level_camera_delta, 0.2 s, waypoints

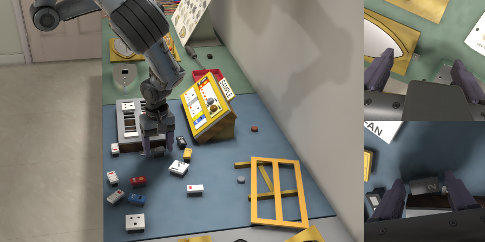R -72 757 1026, 0 100 0, -92 0 -38, 63. L -174 637 1701, 6 99 16, 35 12 -93, 94. Base. Camera 789, 0 54 84, 100 0 0

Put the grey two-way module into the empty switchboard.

R499501500500500500468 L500500500 B500500500
